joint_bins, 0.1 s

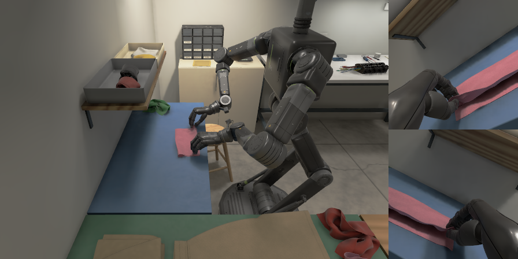R joints 61 37 -121 108 -37 -67 134, 431 -87 830, 50 30 -81, 84 5 54, 0, tips 15 40 125, 22 52 126, 5 49 126, -13 47 121, -28 49 109. L joints 43 39 -100 111 -34 -80 109, 419 121 831, 54 -2 -84, -84 -4 -54, 0, tips 14 -43 122, 22 -54 125, 4 -54 125, -13 -50 121, -28 -52 109. Torso joints 369. Base. Camera 430 1033 1538, -1 -84 -55, -100 1 0

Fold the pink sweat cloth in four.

128 128 128 128 128 128 128 0 128 128 128 128 128 128 128 128 128 128 128 128 128 128 128 127 127 128 127 125 128 130 0 128 128 128 128 128 128 128 128 128 128 128 128 128 128 128 128 128 128 128
